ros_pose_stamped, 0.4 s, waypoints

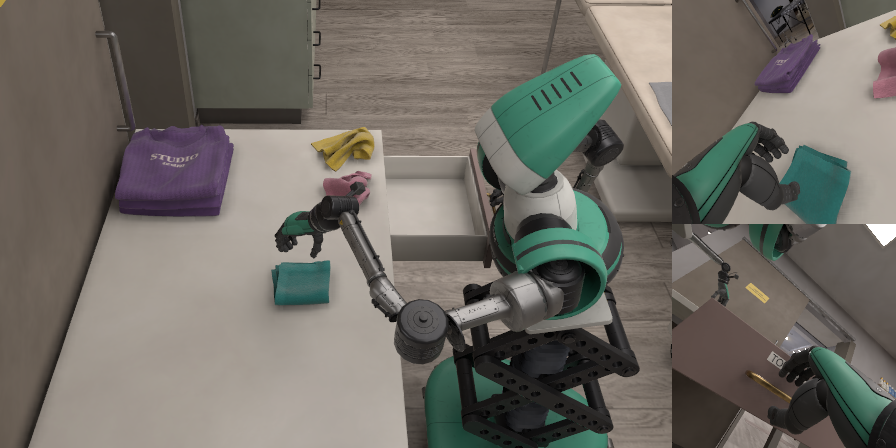R 31 -436 700, 92 1 -40, 40 0 92, 45, tips 15 17 124, 21 76 126, 4 77 125, -13 77 122, -27 80 110. L 579 -30 925, 3 -3 -100, -83 56 -4, 44, tips 15 -18 124, 21 -76 125, 4 -76 125, -12 -77 122, -28 -78 109. Base. Camera 498 1239 2139, 0 -74 -67, -100 -1 1
right_pose: {position: {x: 0.0309, y: -0.4358, z: 0.7004}, orientation: {x: 0.590, y: 0.594, z: 0.387, w: 0.385}}
right_gripper: {position: 0.0446}
right_thumb: {thumb_x: 0.0151, thumb_y: 0.0168, thumb_z: 0.1242}
right_index: {index_x: 0.0214, index_y: 0.0763, index_z: 0.1256}
right_middle: {middle_x: 0.0040, middle_y: 0.0766, middle_z: 0.1251}
right_ring: {ring_x: -0.0127, ring_y: 0.0773, ring_z: 0.1218}
right_little: {little_x: -0.0272, little_y: 0.0798, little_z: 0.1096}
left_pose: {position: {x: 0.5788, y: -0.0298, z: 0.9248}, orientation: {x: -0.470, y: 0.882, z: -0.020, w: 0.005}}
left_gripper: {position: 0.0436}
left_thumb: {thumb_x: 0.0149, thumb_y: -0.0175, thumb_z: 0.1242}
left_index: {index_x: 0.0206, index_y: -0.0758, index_z: 0.1249}
left_middle: {middle_x: 0.0039, middle_y: -0.0764, middle_z: 0.1251}
left_ring: {ring_x: -0.0124, ring_y: -0.0771, ring_z: 0.1216}
left_little: {little_x: -0.0276, little_y: -0.0783, little_z: 0.1094}
base: {forward: 0.0000, left: 0.0000, turn_left: 0.000}

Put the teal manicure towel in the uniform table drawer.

right_pose: {position: {x: -0.0108, y: -0.4486, z: 0.7173}, orientation: {x: 0.611, y: 0.605, z: 0.366, w: 0.355}}
right_thumb: {thumb_x: 0.0151, thumb_y: 0.0169, thumb_z: 0.1242}
right_middle: {middle_x: 0.0039, middle_y: 0.0762, middle_z: 0.1252}
right_ring: {ring_x: -0.0125, ring_y: 0.0769, ring_z: 0.1217}
right_little: {little_x: -0.0272, little_y: 0.0797, little_z: 0.1097}
left_pose: {position: {x: 0.5793, y: -0.0298, z: 0.9248}, orientation: {x: -0.470, y: 0.882, z: -0.021, w: 0.005}}
left_gripper: {position: 0.0439}
left_thumb: {thumb_x: 0.0150, thumb_y: -0.0174, thumb_z: 0.1242}
left_middle: {middle_x: 0.0039, middle_y: -0.0759, middle_z: 0.1251}
left_ring: {ring_x: -0.0124, ring_y: -0.0766, ring_z: 0.1216}
left_little: {little_x: -0.0276, little_y: -0.0780, little_z: 0.1094}
base: {forward: 0.0000, left: -0.0001, turn_left: 0.000}
